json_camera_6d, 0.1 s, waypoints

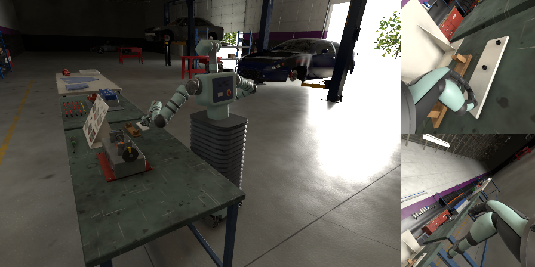R 44 -338 2162, -85 23 -47, -52 -42 74, 81, tips 13 -10 103, 18 89 104, 3 90 105. L -448 -56 1787, -3 93 37, 100 -1 9, 0, tips 15 -29 90, 16 -45 91, 6 -38 53. Base. Camera 666, 2 -92 -38
{"right": {"position": [0.044, -0.338, 2.162], "rotation": [0.026, -0.877, -0.480, -0.524, -0.421, 0.740], "gripper": 0.081, "thumb": [0.013, -0.010, 0.103], "index": [0.018, 0.089, 0.104], "middle": [0.003, 0.090, 0.105]}, "left": {"position": [-0.448, -0.056, 1.787], "rotation": [-0.084, -0.376, 0.923, 0.996, -0.007, 0.088], "gripper": 0.000, "thumb": [0.015, -0.029, 0.090], "index": [0.016, -0.045, 0.091], "middle": [0.006, -0.038, 0.053]}, "base": [0.000, 0.000, 0.000]}

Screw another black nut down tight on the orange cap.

{"right": {"position": [0.044, -0.337, 2.161], "rotation": [0.029, -0.876, -0.482, -0.526, -0.423, 0.738], "gripper": 0.081, "thumb": [0.013, -0.010, 0.103], "index": [0.018, 0.089, 0.104], "middle": [0.003, 0.090, 0.105]}, "left": {"position": [-0.448, -0.056, 1.787], "rotation": [-0.081, -0.381, 0.921, 0.996, -0.007, 0.085], "gripper": 0.000, "thumb": [0.015, -0.033, 0.089], "index": [0.017, -0.040, 0.088], "middle": [0.006, -0.038, 0.053]}, "base": [0.000, 0.000, 0.000]}
